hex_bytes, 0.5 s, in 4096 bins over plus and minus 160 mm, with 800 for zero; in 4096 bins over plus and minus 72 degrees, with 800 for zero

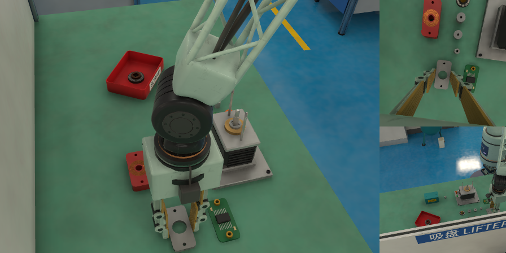R 3 707 390, 0 100 0, 96 0 27, 51. Base. Camera 732, 3 73 68, 100 -3 0

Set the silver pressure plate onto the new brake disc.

803803740800800800C96800800800
